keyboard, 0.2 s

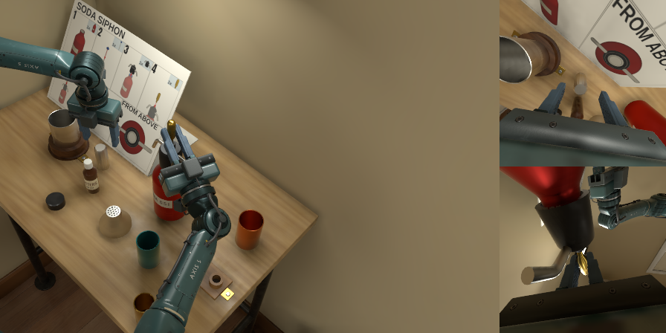R -74 682 654, -46 -36 81, -87 0 -49, 16. L -260 848 777, 2 100 0, 97 -1 -22, 63. Base. Camera 1792, 10 76 65, 99 -13 0

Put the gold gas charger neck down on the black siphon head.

R> f4 x8
